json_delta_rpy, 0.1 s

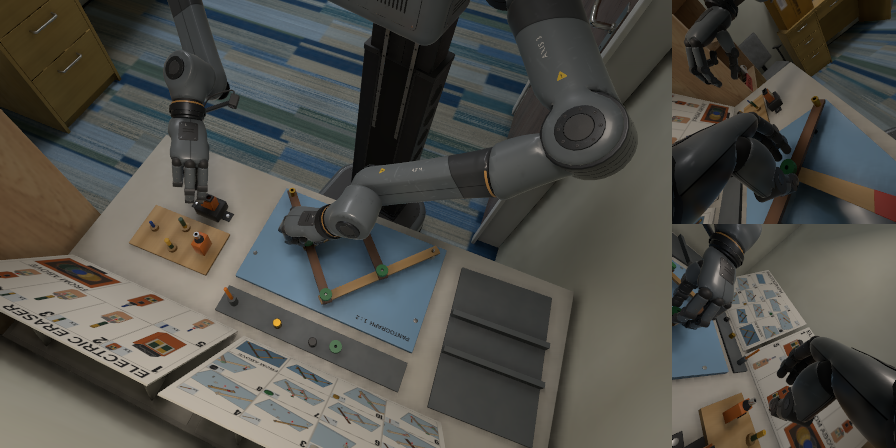R 534 -111 990, 46 11 -88, 58 72 39, 30, tips 17 23 123, 26 70 124, 6 70 124, -13 40 67. L 445 93 883, -1 0 -100, -28 96 0, 29, tips 17 -24 123, 26 -70 124, 6 -69 125, -13 -40 67. Base. Camera 748 364 1696, -40 -26 -88, -58 81 3

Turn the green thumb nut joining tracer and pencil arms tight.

{"right": {"grip": 0.32}, "left": {"position": {"x": -0.6, "y": -0.5, "z": -0.7}, "rotation": {"roll": 0.2, "pitch": 0.0, "yaw": 4.6}}}
